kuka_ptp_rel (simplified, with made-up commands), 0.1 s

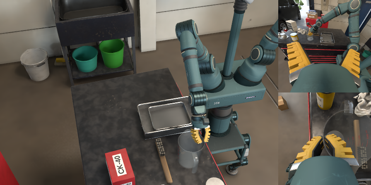R joints 25 11 9 112 -31 15 173, 571 -371 122, 63 -4 -78, 12 -98 15, 1. L joints 2 -4 -2 114 61 85 68, 395 109 357, -2 -99 -15, -100 3 -5, 87. Torso joints 151. Camera 1424 -792 1359, -70 12 -71, 20 98 -3

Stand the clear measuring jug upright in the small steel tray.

R: PTP_REL {A1 -1.97, A2 -0.56, A3 -1.86, A4 -0.44, A5 2.10, A6 0.82, A7 -1.49}
R: GRIP(0.0)
L: PTP_REL {A1 0.01, A2 -0.02, A3 -0.02, A4 -0.02, A5 0.00, A6 0.05, A7 0.01}
